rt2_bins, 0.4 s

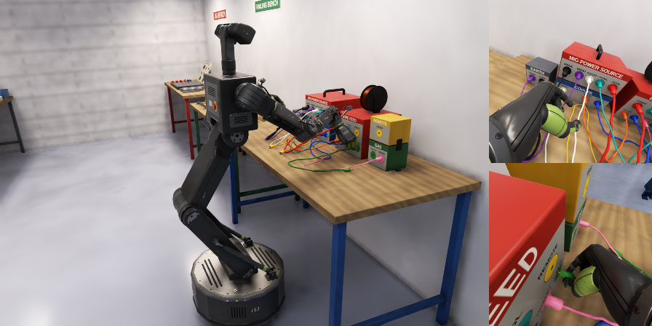R 646 -107 862, 46 16 -87, 0 -98 -18, 3, tips 15 34 124, 16 59 126, 7 45 63, -11 43 55, -22 42 51. L 461 353 1017, 42 -66 -62, -85 -53 -1, 19, tips 15 -23 124, 15 -70 126, 6 -43 74, -10 -40 66, -21 -39 60. Base. Camera -497 -1579 1457, 32 88 -34, 93 -36 -5

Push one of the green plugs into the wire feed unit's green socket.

0 131 128 129 128 128 128 255 128 128 128 128 128 128 128 128 128 128 128 128 128 128 128 128 128 128 128 128 128 206 128 128 128 128 128 128 128 128 128 128 128 128 128 128 128 128 128 128
